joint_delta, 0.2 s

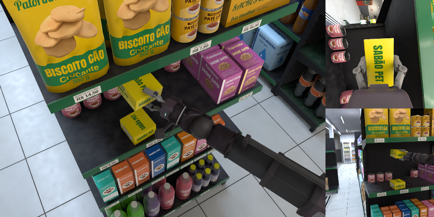R joints -68 94 94 130 -13 -39, 346 807 1330, 22 97 14, -3 -14 99, 54. Torso joints 803. Camera -189 616 2064, 56 14 -81, 26 -97 1

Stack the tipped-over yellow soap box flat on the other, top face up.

R500500500499499501496 T489
